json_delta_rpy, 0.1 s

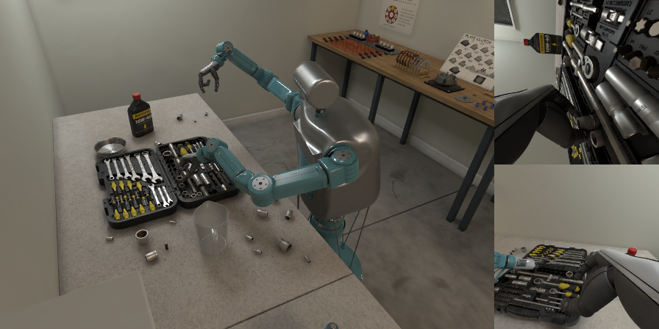R 519 -387 1142, -5 62 -79, 100 8 0, 27, tips 15 17 124, 15 76 125, 6 44 74. L 688 -35 909, 59 33 -73, -50 87 -1, 12, tips 15 -28 124, 15 -63 125, 6 -45 63. Base. Camera 628 1177 1807, -15 -80 -57, -98 18 1

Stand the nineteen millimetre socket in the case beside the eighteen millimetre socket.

{"right": {"grip": 0.29}, "left": {"position": {"x": 0.1, "y": -0.1, "z": -0.9}, "grip": 0.00}}
